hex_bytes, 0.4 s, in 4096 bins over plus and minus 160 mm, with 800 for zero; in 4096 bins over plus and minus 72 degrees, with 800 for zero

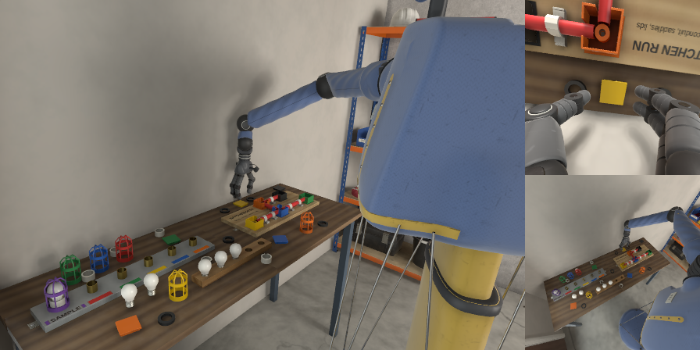R -65 671 1688, 0 100 0, -59 0 -81, 74, tips 0 -49 177, 15 47 178, -15 48 178. Base. Camera 744, 2 32 95, 100 -5 0

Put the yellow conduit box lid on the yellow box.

7E980C8E27FE7FD8568308008008008008008008008008007FF7FF7FF
